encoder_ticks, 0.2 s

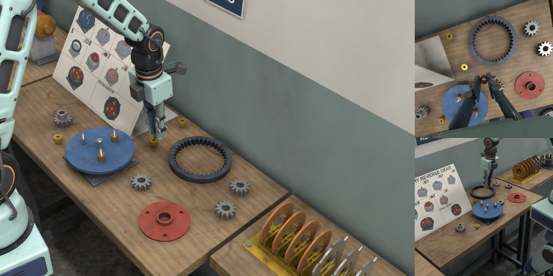R joints -25 22 -7 113 2 37 10, 478 146 130, 13 1 -99, 13 -99 1, 19. Torso joints 399. Base. Camera -28 -714 934, 48 61 -64, 82 -57 7
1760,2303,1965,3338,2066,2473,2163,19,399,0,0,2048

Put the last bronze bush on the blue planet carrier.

1688,2270,1968,3390,2049,2461,2249,10,399,0,0,2048
